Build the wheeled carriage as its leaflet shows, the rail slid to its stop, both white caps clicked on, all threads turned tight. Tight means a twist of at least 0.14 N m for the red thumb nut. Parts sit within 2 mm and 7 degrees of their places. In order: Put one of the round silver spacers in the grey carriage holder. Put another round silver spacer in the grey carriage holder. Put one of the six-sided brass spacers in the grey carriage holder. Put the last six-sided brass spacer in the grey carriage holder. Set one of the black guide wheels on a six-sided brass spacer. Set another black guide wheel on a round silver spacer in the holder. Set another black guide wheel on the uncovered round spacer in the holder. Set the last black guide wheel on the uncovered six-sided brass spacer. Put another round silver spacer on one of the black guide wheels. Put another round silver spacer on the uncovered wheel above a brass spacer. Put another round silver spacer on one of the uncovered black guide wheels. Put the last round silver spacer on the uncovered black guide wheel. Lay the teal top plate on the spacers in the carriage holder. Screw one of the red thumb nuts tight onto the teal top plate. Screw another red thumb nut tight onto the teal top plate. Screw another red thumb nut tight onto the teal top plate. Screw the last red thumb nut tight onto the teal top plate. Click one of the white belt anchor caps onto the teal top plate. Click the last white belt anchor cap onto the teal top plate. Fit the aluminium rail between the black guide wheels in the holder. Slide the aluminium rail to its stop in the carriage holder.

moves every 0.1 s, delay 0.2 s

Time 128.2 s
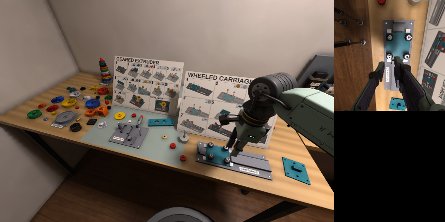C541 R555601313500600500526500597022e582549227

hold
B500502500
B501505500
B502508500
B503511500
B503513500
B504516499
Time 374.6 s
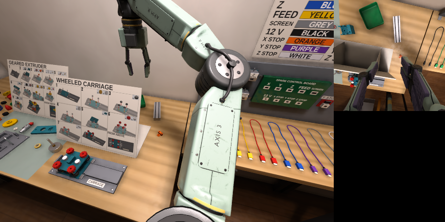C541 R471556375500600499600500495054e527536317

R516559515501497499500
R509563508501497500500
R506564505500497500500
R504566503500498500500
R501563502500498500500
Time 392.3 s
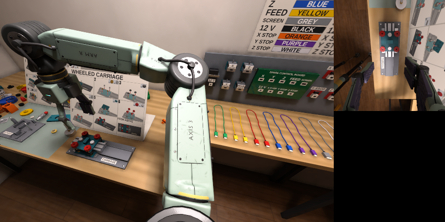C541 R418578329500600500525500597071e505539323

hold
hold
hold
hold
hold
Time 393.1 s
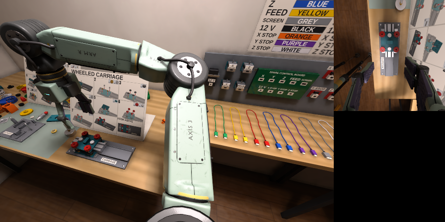C541 R418578330500600500525500597071e505539323

done
